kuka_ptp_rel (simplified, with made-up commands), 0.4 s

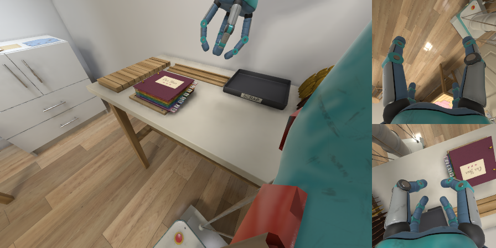R joints 12 94 -16 129 104 -66 89, 316 -349 156, 6 36 -93, 62 -74 -25, 41, tips 0 -27 123, 27 0 123, 0 27 123, -26 0 123. L joints 80 104 -58 109 -67 103 -62, 344 466 347, 0 1 -100, 0 -100 -1, 126, tips 0 73 123, 73 0 123, 0 -73 123, -73 0 123. Torso joints 475. Base. Head -45 46. Camera 132 -57 248, 49 -49 -72, -71 -71 0

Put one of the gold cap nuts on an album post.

R: PTP_REL {A1 -0.10, A2 0.11, A3 0.08, A4 0.11, A5 0.03, A6 0.10, A7 0.03}
R: GRIP(40.6)
L: PTP_REL {A1 -0.02, A2 0.12, A3 0.01, A4 0.07, A5 0.04, A6 -0.04, A7 -0.04}
SET_base({forward -64.2, left 9.5, turn_left -10.26})
